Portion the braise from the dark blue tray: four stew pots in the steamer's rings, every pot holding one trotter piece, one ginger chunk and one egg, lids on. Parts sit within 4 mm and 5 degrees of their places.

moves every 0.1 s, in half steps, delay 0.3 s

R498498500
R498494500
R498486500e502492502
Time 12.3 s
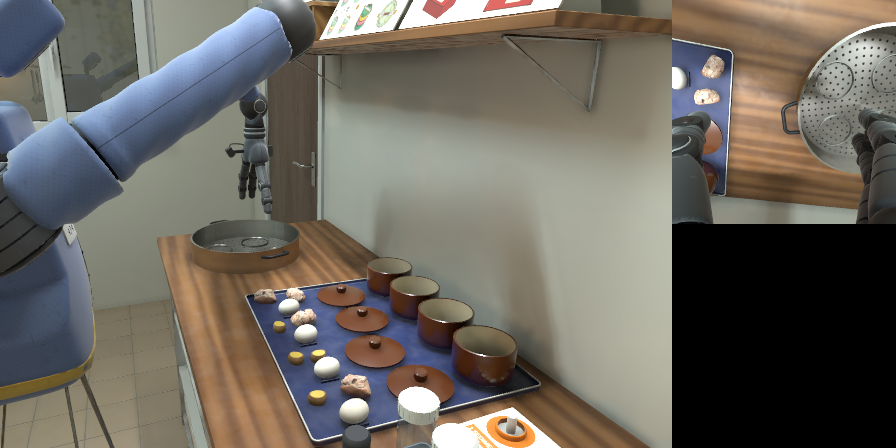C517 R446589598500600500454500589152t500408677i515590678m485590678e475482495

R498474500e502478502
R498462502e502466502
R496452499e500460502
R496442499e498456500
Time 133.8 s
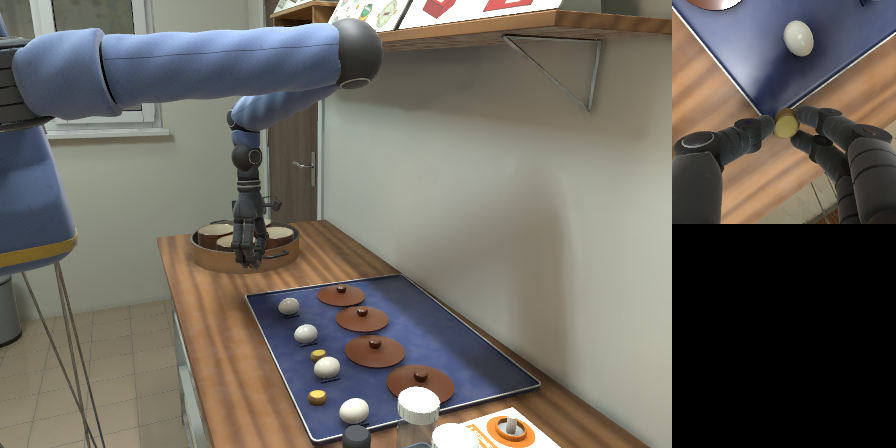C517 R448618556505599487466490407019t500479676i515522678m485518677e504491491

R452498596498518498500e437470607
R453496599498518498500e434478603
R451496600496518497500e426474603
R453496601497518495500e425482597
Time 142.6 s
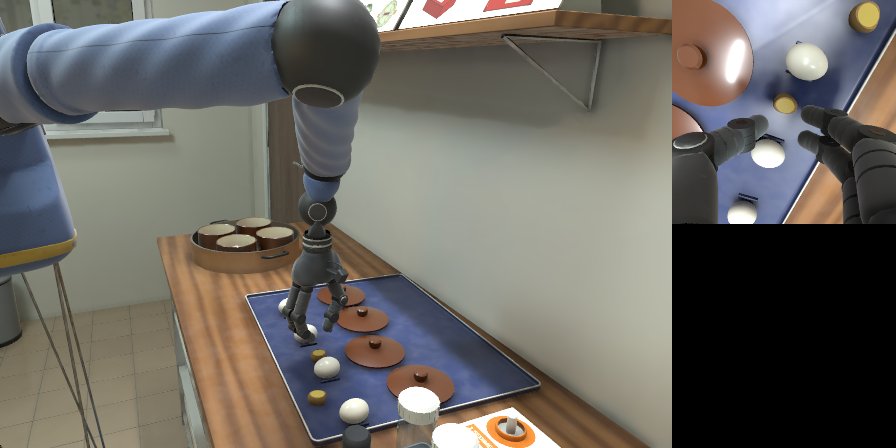C517 R493633487500600500421500438036t500470676i515529678m485529678e495494393

R496528499e500528498
R496512499
R498502502
hold
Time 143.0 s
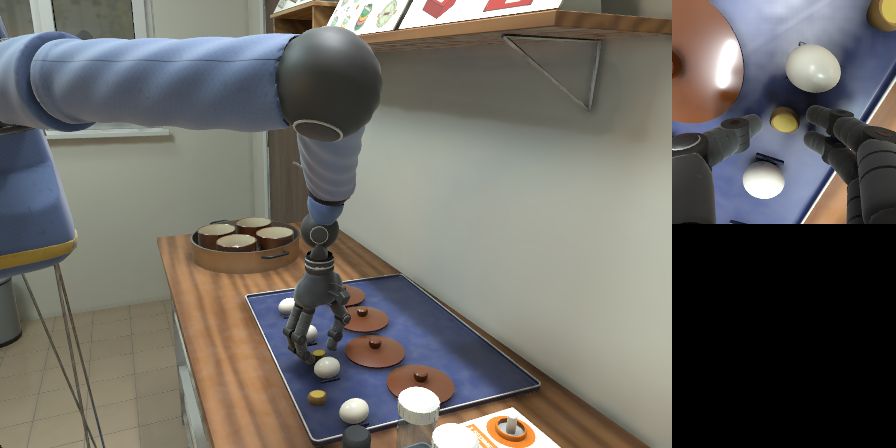C517 R494643486500600500421499438046t500465676i515533678m485534678e496503393

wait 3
Rt500508500i500491500m500492500
Rt500512500i500487500m500488500
Rt500512500i500487500m500488500
Rt500512500i500487500m500488500
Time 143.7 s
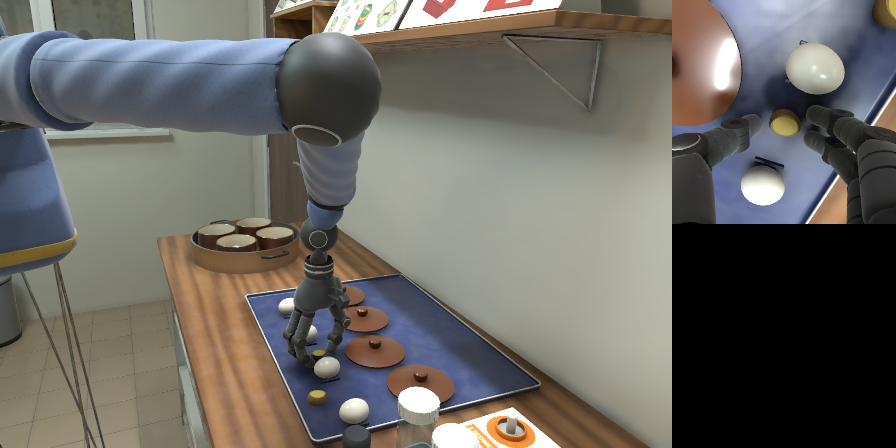C517 R494644486500600500421500438046t500465676i515533678m485534678e496505393

Rt500505500i500499499m500496500
Rt500503498i500497498m500498498
Rt500507496i500494497m500496497
Rt500509496i500492497m500493497
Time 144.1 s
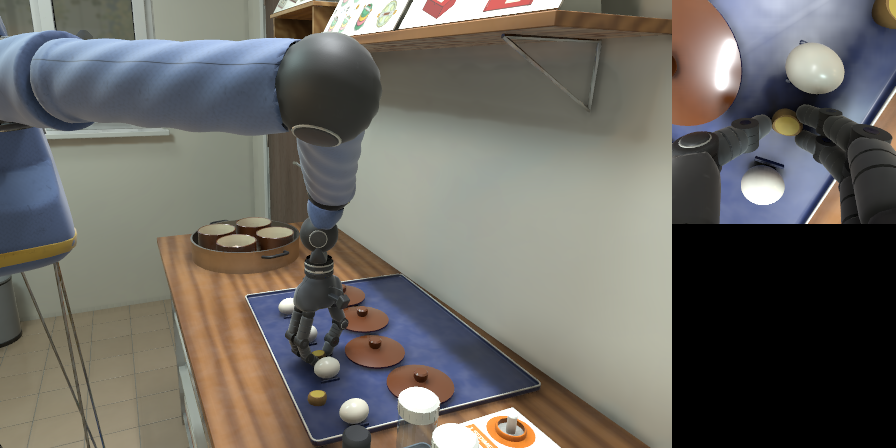C517 R494644486500600500421500438024t500476677i515522679m485523679e496505393

R498484500
R496462499i500492497e489508475
R495434503e484504468
R495410505i500492498e485490472
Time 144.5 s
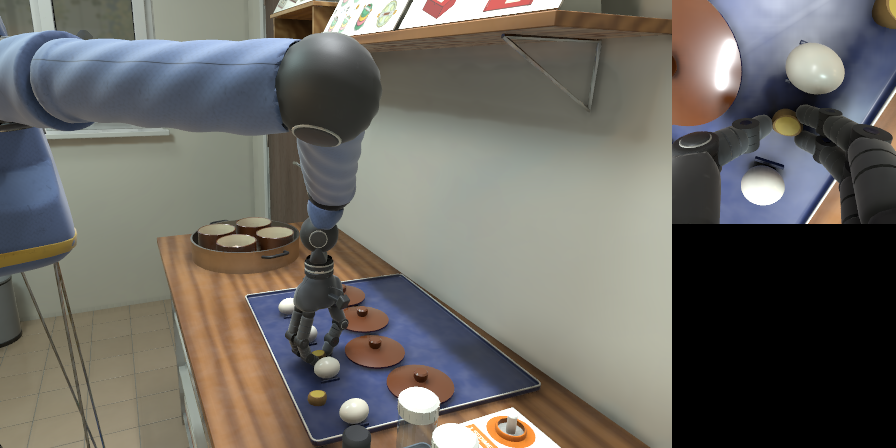C517 R494644486500600500421500438023t500477676i515522678m485523678e496505393

R493402525t500509497e498472498
R486412550500496502500
R478436579499492504500e531460566
R472466596499490506500e540466592
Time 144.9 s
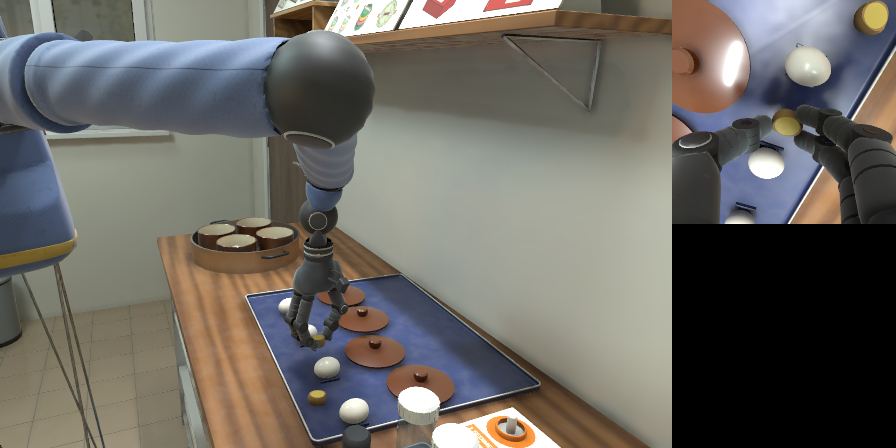C517 R493632487500600501421501438023t500477676i515521678m485522678e493504388

R470484606501488506500e540474604
R468494606501490504500e536486603
R468494606503490505500e530490602
R466496603503490505500e526494603
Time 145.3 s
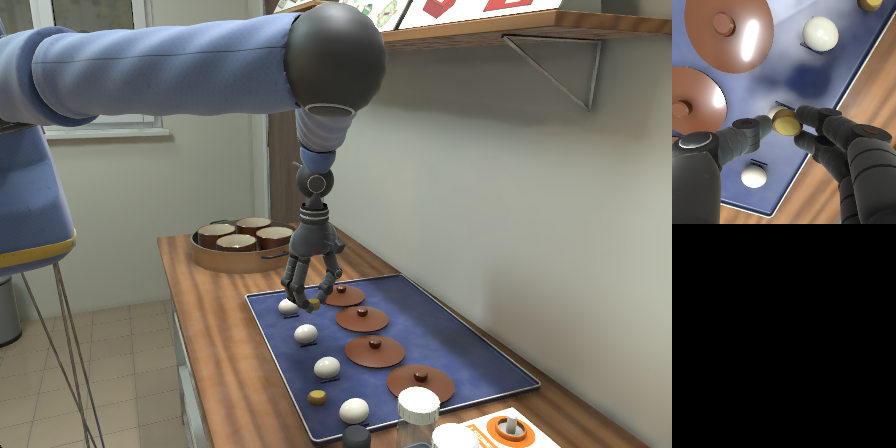C517 R490619501498600501424499435023t500477676i515521678m485522678e499496401

R468496606503490505500e521496604
R468496606503490505500e516498601
R468496606503490505500e513502597
R468494606503490505500e509502596
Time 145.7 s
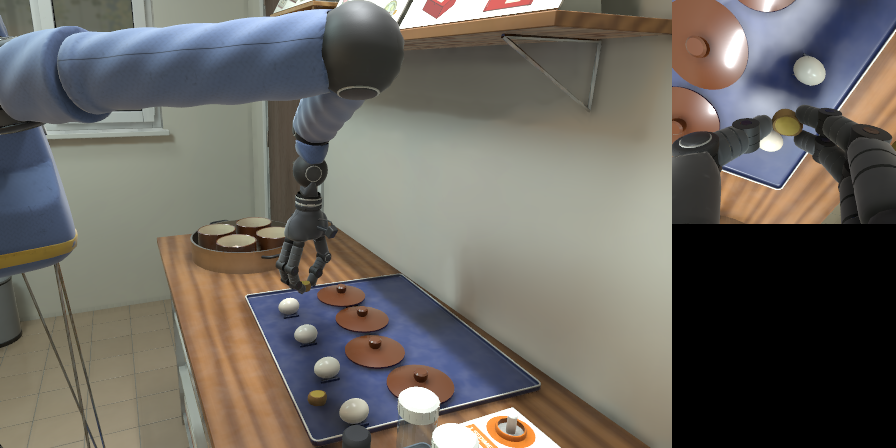C517 R483618523494600501430497429023t500477676i515521678m485522678e506493424

R468496606503490505500e504502599
R468498604504490503500e501506594
R468494606504490503500e496506597
R468496606503490505500e495506593
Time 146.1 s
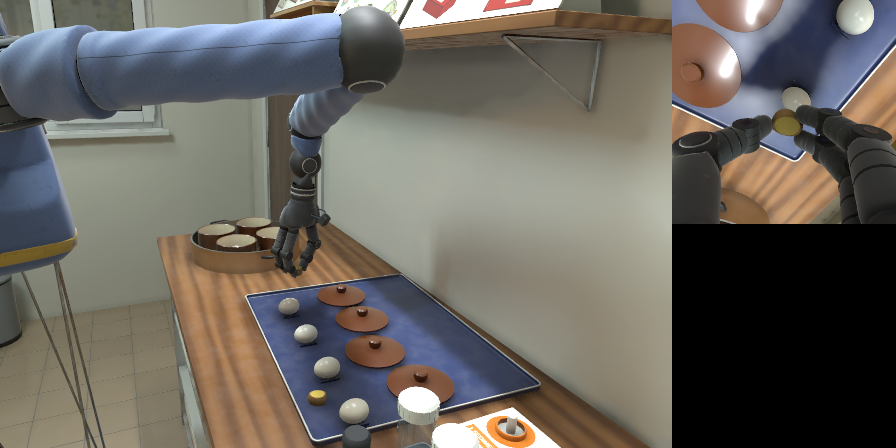C517 R477618546491600502435495424023t500477676i515521678m485522678e509492448

R468498608503490505500e491510594
R470496606504492503500e488508589
R468498604504492503500e483512591
R468494606503490505500e479510594
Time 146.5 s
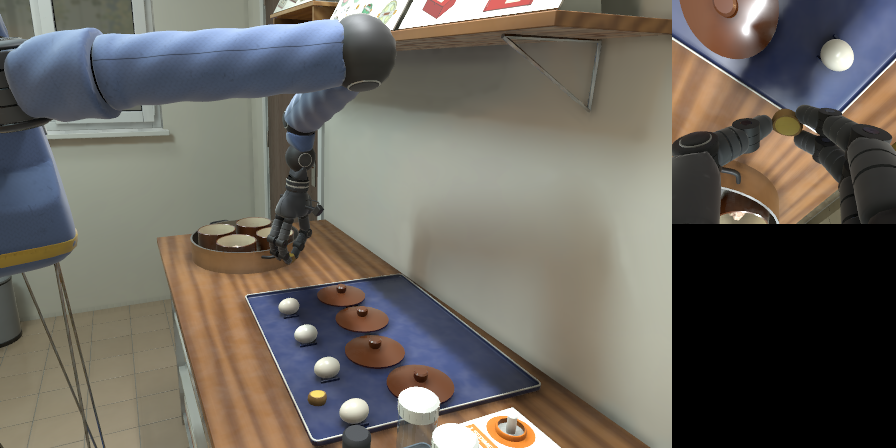C517 R471618568487599502441494419023t500477676i515521678m485522678e508493470

R468494606503490505500e475506593
R468498606504490503500
R468498604504490503500
R468496604503490505500
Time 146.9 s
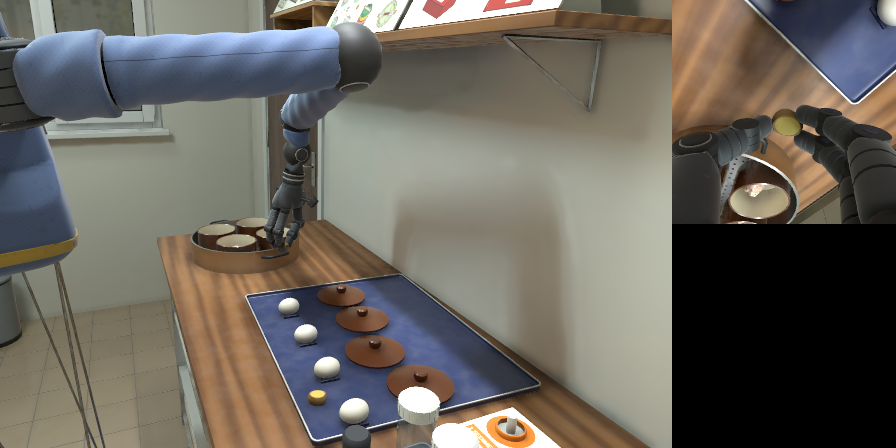C517 R465618590484599503447494415023t500477676i515521678m485522678e504494491

R468496606504490503500
R468496606505490503500e458522587
R466496607505490503500e453524588
R468496604504492503500
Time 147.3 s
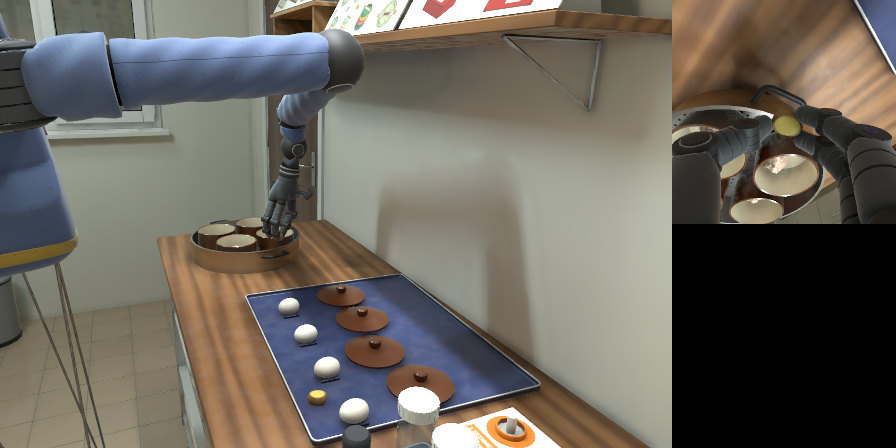C517 R459618613480598503454493412023t500477676i515521678m485522678e497496511

R469506600502492502500
R473526592
R478544569502498500500
R489558532
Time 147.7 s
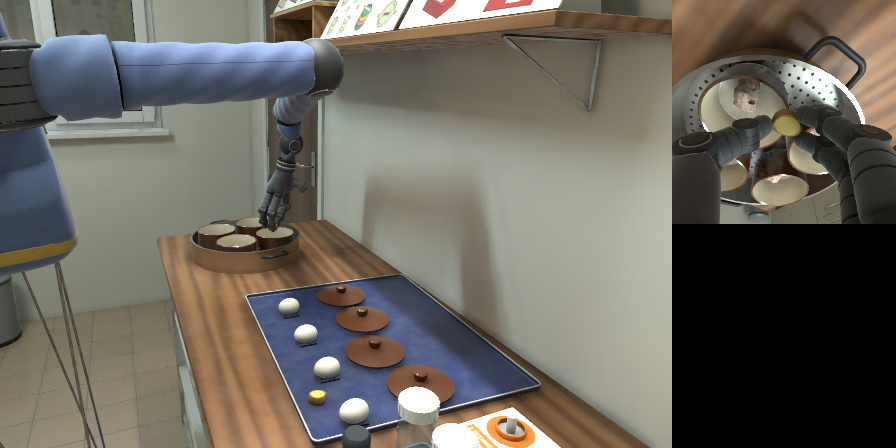C517 R453617635477597503461493408023t500477676i515521678m485522678e487499530

R499554506
R499538496
R496520497
R498506500502500498500
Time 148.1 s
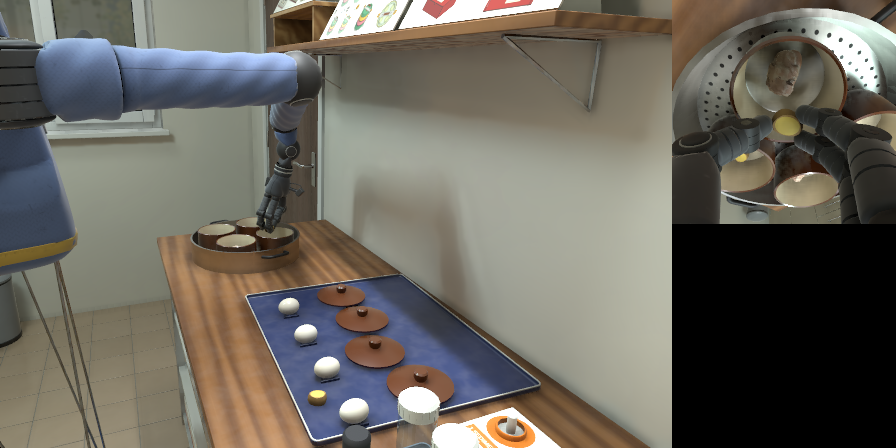C517 R449626650475597502463492407023t500477676i515521678m485522678e476506544

hold
hold
hold
R496496499t500505499i500496499m500497500
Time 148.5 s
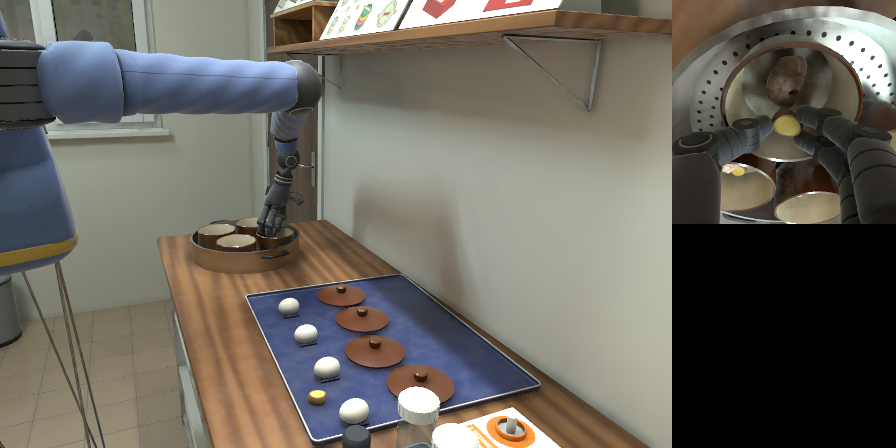C517 R449632650475597503463494407023t500477676i515521678m485522678e476509545

R496492499t500501500i500499500m500499500
Rt500498500i500501500m500501500
R496496499t500497500i500503500m500503500
Rt500496500i500504500m500504500
R496492499
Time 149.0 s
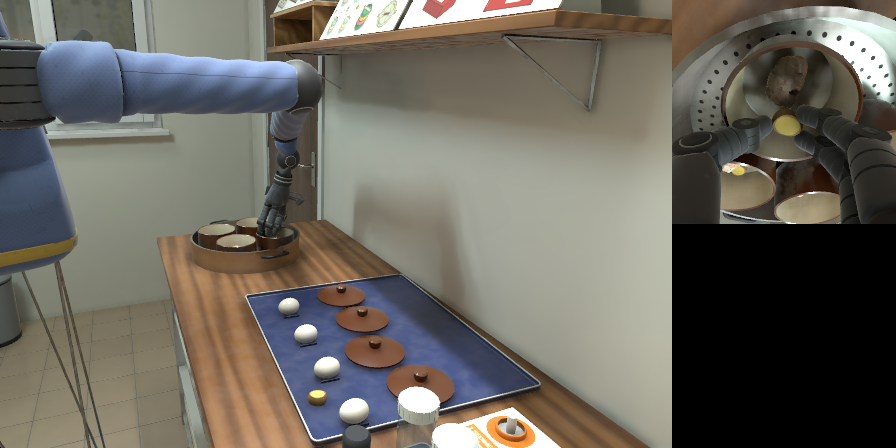C517 R449631650476597503463494407024t500476676i515522678m485523678e477509544

R498466500i500504500
R501438496
R505430468500498498500
R511444435500496498500m500501500
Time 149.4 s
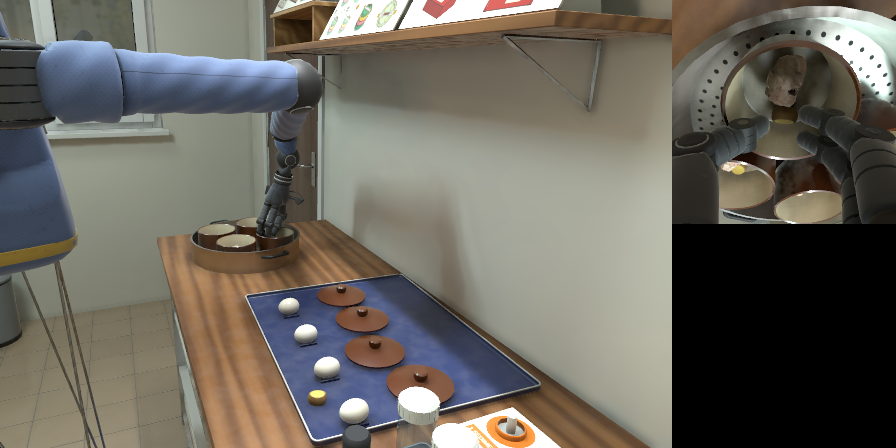C517 R449631649476597503463494407031t500472677i515525679m485526678e477509544

R519468408498494498500e549468430
R522488394498492498500
R520498392498490498500
R520502392498490498500
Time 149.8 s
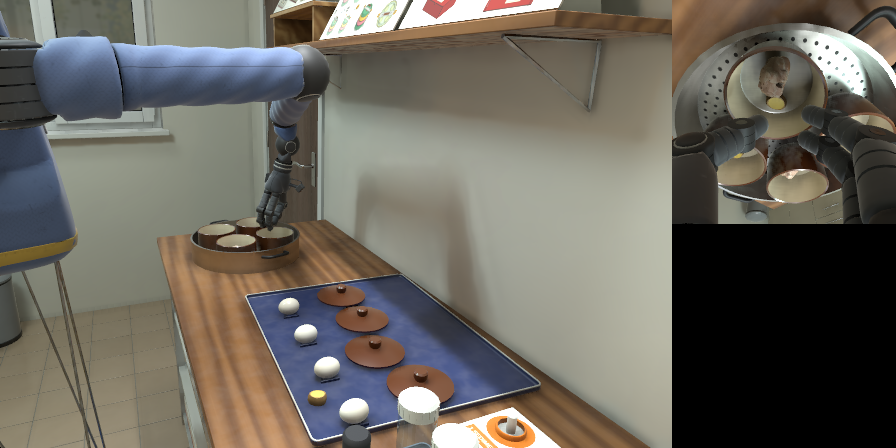C517 R450619643477597504464495407033t500471677i515528679m485527678e483501536

R520502392499492496500
R518500391498492498500
R518500391498492498500e533488417
R520502392498492498500
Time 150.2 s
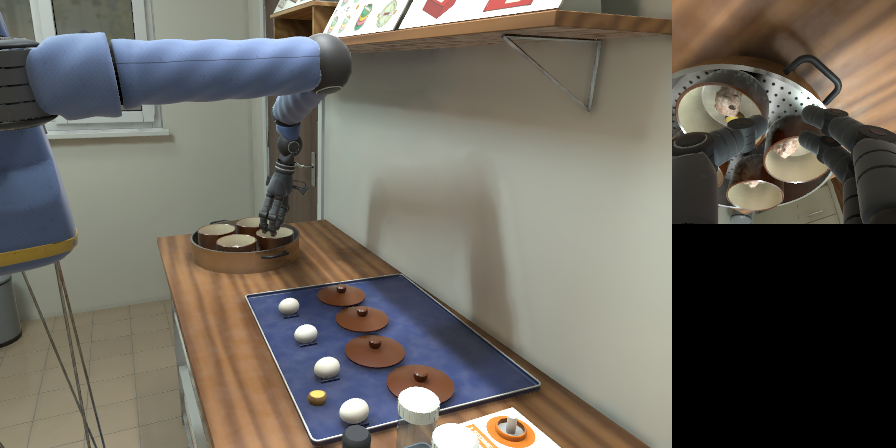C517 R455618621479598503470496405034t500471677i515528679m485528678e494496518

R520502392499492496500
R520504392499492496500
R520504394498490498500
R522504394498490498500e518494412
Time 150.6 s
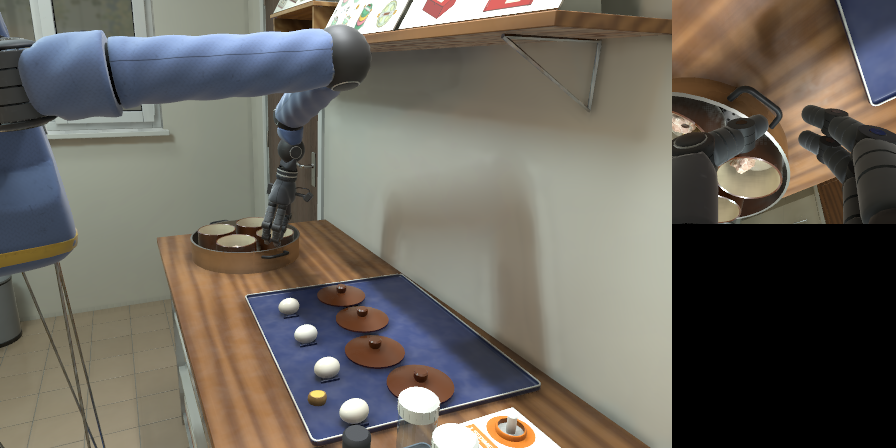C517 R460618598482598502475498403034t500471677i515528679m485528678e502494499

R520506394499492496500e514492411
R520506394499492496500
R518506391498492498500
R520504392498492498500
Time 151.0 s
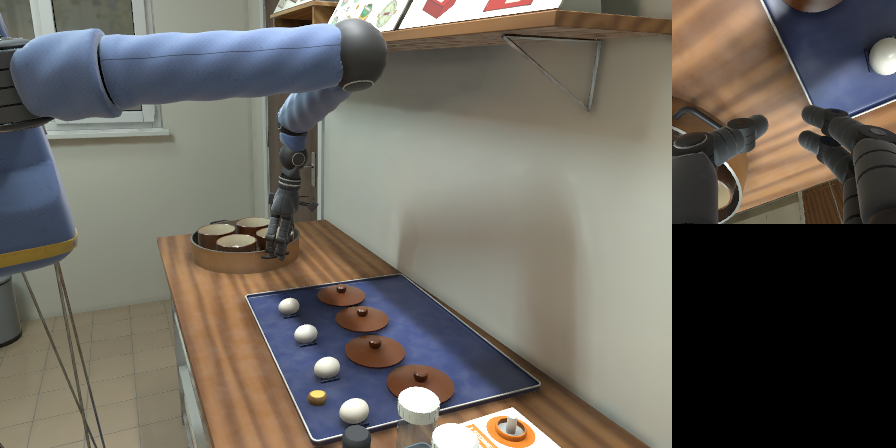C517 R465620575485599501482498402034t500471677i515528679m485528678e507493479

R520506392499492496500e502500402
R520506394499492496500e498500402
R520506394499492496500e495504395
R520506392499492496500e490512390
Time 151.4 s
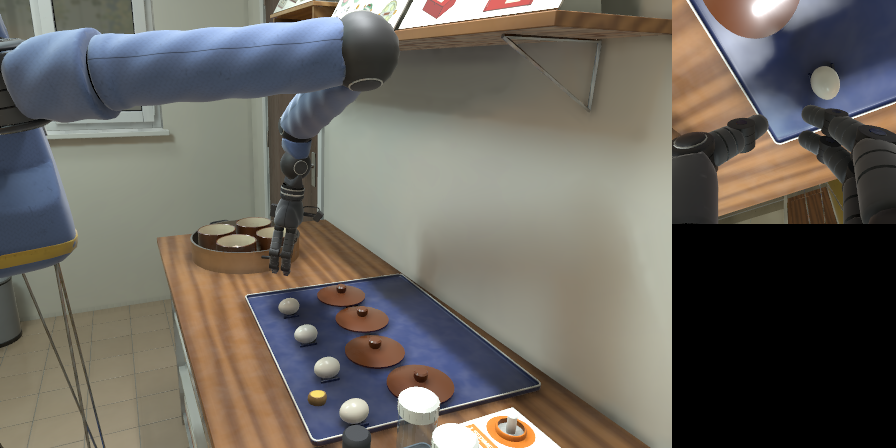C517 R469621552487599501487499401034t500471677i515528679m485528678e509492457

R520506392499492496500e486510389
R520508392499492496500e480512388
R520506394499492496500e475514385
R518506391499492496500e467518381
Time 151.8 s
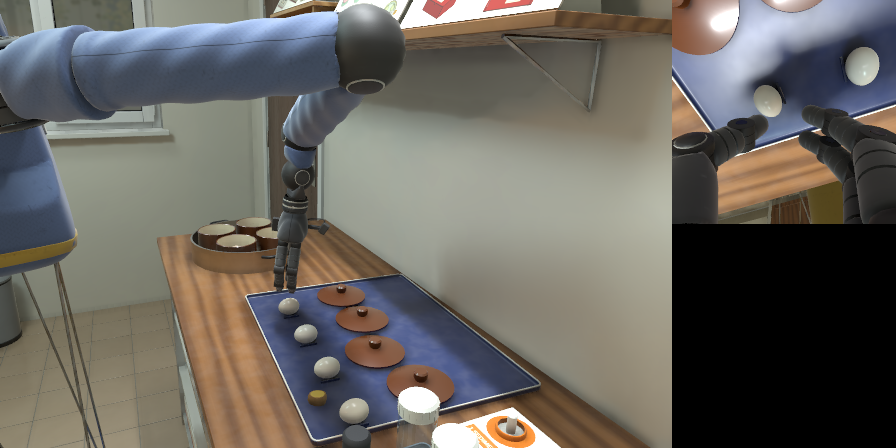C517 R474623529490600501493500400034t500471677i515528679m485528678e508493435

R520504394499492496500e463516384
R520506394499492496500e456520385
R520506394499492496500e449526381
R520506392499492496500e441528380
